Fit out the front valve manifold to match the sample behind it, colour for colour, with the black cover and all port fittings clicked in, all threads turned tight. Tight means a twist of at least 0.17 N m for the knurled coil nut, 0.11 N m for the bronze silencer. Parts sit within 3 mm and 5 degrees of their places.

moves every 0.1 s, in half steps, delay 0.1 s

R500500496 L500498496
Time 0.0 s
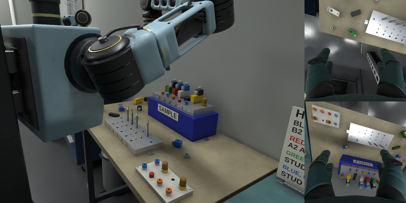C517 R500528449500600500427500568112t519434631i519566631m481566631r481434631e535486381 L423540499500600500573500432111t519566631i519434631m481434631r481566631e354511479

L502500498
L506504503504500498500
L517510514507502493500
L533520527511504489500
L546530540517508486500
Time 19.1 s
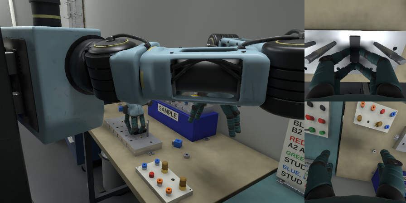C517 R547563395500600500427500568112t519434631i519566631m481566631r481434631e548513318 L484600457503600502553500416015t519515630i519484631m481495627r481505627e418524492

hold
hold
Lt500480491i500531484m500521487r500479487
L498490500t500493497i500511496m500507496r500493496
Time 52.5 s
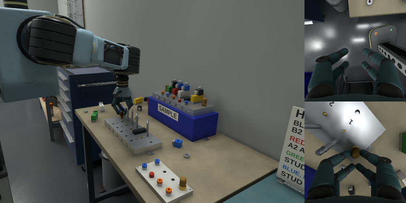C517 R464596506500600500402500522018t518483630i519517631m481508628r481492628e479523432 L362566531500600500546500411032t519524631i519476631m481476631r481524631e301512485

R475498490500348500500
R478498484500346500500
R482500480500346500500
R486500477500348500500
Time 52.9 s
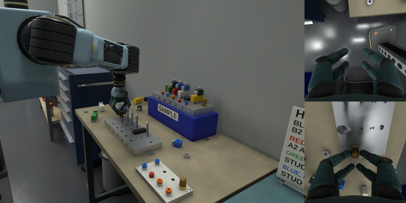C517 R460596505500600500419500441018t518483630i519518630m481509628r481491628e478522433 L362566531500600500546500411032t519524631i519476631m481476631r481524631e301512485

R489500475500348500500
R495498472500348500500
R500498476500370500500t500498501i500497501m500503503r500496503
R500498482500412500500
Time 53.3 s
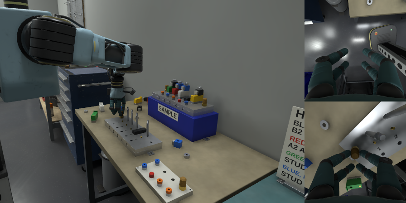C517 R458596501500600500506500400018t518483630i519518630m481510628r481491628e483521430 L362566531500600500546500411032t519524631i519476631m481476631r481524631e301512485

R499498494500480500500i500497501
R499500506500556500500t500502499
R500500516500612502500t500506498i500493497m500493497r500506498
R502500520500642500500t500510497i500488495m500488495r500512495
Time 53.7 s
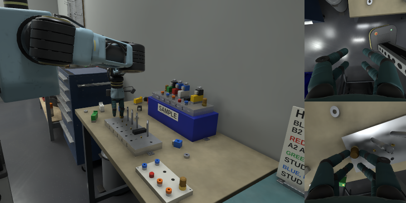C517 R458596501500600500511500401017t518482631i519515631m481512631r481487631e482521431 L362566531500600500546500411032t519524631i519476631m481476631r481524631e301512485

R508498519500652500500t500510497i500486494m500487494r500513494
R512498519500654500500i500485494m500490496r500510496
R515498515502654500500
R519498510502652500500
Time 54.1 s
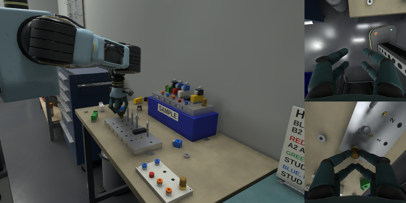C517 R460596504500600499431499428013t518485630i519515631m481505628r481494628e479522432 L362566531500600500546500411032t519524631i519476631m481476631r481524631e301512485

R523498506500652500500
R524498502500652500500
R522498498500630500500t500504499i500492497m500496498r500504498
R516498496500588498500t500499500i500499500m500500499r500500499
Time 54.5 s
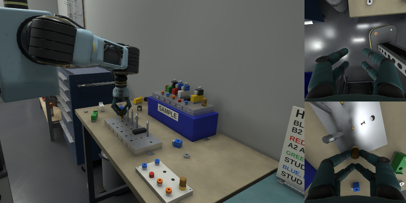C517 R463596506499600500400499508014t518485630i519515631m481505629r481494629e479523432 L362566531500600500546500411032t519524631i519476631m481476631r481524631e301512485

R504498498500520498500t500498500i500502500m500502500r500498500
R492498499500444500500t500496500i500503500m500504500r500496500
R482498498500388500500m500503500r500497500
R477498494500358500500t500499500
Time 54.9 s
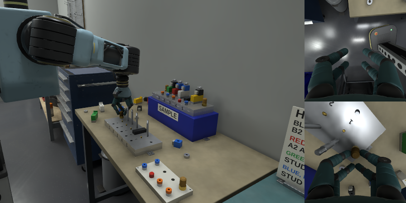C517 R464596506500600500401500514020t518482631i519518631m481508629r481491629e478523433 L362566531500600500546500411032t519524631i519476631m481476631r481524631e301512485

R477498490502348500500t500501500m500505501r500495501
R478498484502348500500m500507502r500494502
R482498480500348500500t500500501m500507502r500494502
R486500477500346500500m500506501r500495501
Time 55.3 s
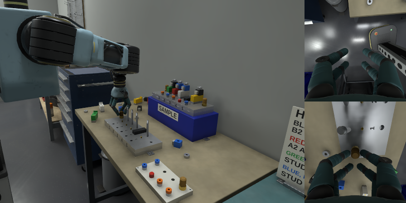C517 R460596505500600500419500442020t518482631i519519631m481513629r481487629e479522432 L362566531500600500546500411032t519524631i519476631m481476631r481524631e301512485

R489500475500346500500m500504501
R495500474500346500500
R498498476500370500500t500506500i500495500m500496501r500504501
R500498482500412500500r500504501
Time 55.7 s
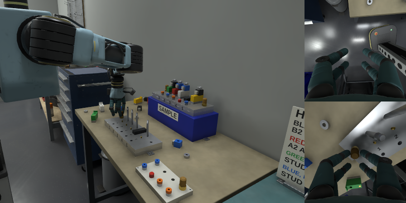C517 R458596501500600500495500400021t518481631i519519631m481518631r481482631e482521431 L362566531500600500546500411032t519524631i519476631m481476631r481524631e301512485

R499498494500482500500t500502499i500495500m500495500r500504500
R499498506500556500500t500504498i500496498m500496498r500503498
R499498514500612500500t500508496i500491496m500492496r500508496
R502498520500642500500t500512495i500485493m500487494r500512494
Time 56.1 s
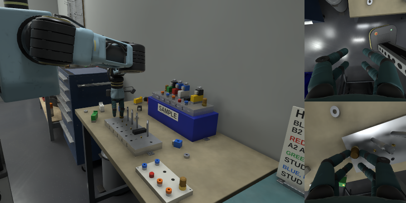C517 R458596501500600500511500401015t518484631i519515631m481512630r481487630e482521431 L362566531500600500546500411032t519524631i519476631m481476631r481524631e301512485

R508498519500652500500
R512498517500654500500
R517498514500654500500i500485494r500505498
R519498510500654500500t501510497
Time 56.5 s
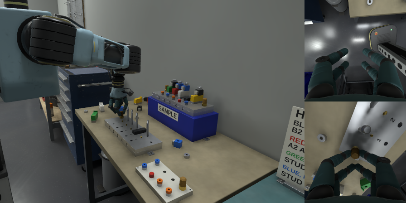C517 R460596504500600500431500428013t518485630i519515631m481506628r481493627e479522432 L362566531500600500546500411032t519524631i519476631m481476631r481524631e301512485

R523498506502652500500
R524498500502652498500
R522498496500630498500t500505498i500492497m500498499r500503499
R514498495500588500500t499500500i500499500m500501500r500500499
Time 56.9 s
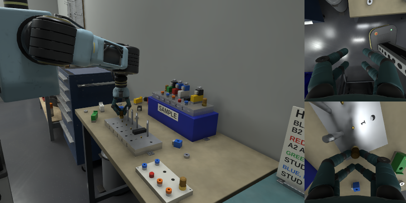C517 R463596506500600500400500497013t519486631i519515631m481506627r481493627e478523432 L362566531500600500546500411032t519524631i519476631m481476631r481524631e301512485

R504498496500522500500t500497500i500502500m500502500r500498500
R492498499500450500500t500497500i500503500m500503500r500497500
R484498500500396500500
R480498496500368500500
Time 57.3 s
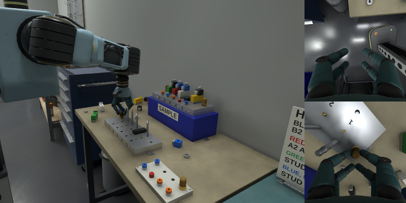C517 R464596506500600500401500516019t518483631i519518631m481508628r481491627e478523433 L362566531500600500546500411032t519524631i519476631m481476631r481524631e301512485

R477498492500360500500m500505502r500496502
R479498486500358500500t500499500m500507503r500494503
R480498484500358500500m500508503r500493503
R486500479500358500500r500494502
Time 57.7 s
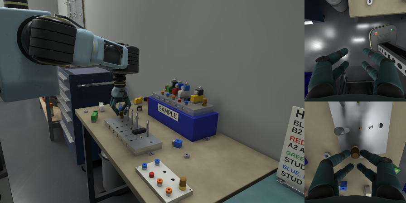C517 R460596505500600500421500439021t518482631i519519631m481514630r481486629e479522432 L362566531500600500546500411032t519524631i519476631m481476631r481524631e301512485

R490500477500358500500m500504501
R493498475500358502500
R496498478500384502500
R499498486500428500500r500499500
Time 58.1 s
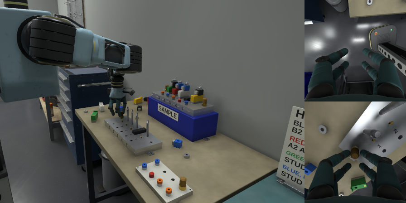C517 R458596501500600500491500400021t518481631i519519631m481518631r481482631e482521431 L362566531500600500546500411032t519524631i519476631m481476631r481524631e301512485

R499498492500468500500
R500498496
hold
hold
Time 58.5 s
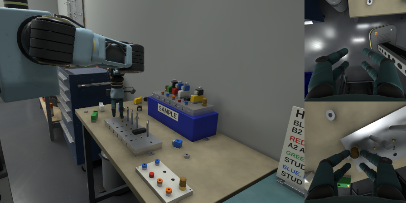C517 R458596500500600500513500401021t518481631i519519631m481518631r481481631e483521430 L362566531500600500546500411032t519524631i519476631m481476631r481524631e301512485

R500500496500494500500t500505500i500495500m500495500r500504500
R500500498500498500500
R498500504500536500500t500505500i500495500m500495500r500504500
R499500510500584500500t500502499i500497499m500498499
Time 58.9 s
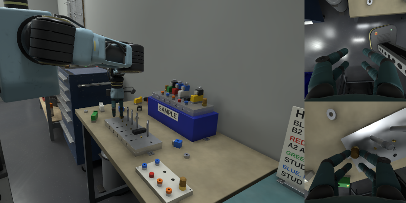C517 R458596501500600500514500401016t518484631i519516631m481515631r481484631e482521430 L362566531500600500546500411032t519524631i519476631m481476631r481524631e301512485

R504500516500622500500t500505498i500491497m500493497r500507498
R508500517502636500500t500509496i500486494m500488495r500512495
R512498517502640500500t500510496i500485493m500488494r500512494
R515498513502642500500t500511496i500484493m500491496r500509496
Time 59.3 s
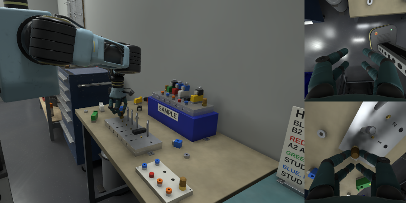C517 R459596504500600500449500414014t518485631i519515631m481506628r481492628e480522432 L362566531500600500546500411032t519524631i519476631m481476631r481524631e301512485

R519498510500642500500
R521498506500642500500
R522498502500642500500
R522498496500636500500t501507497i500488495m500495498r500505498
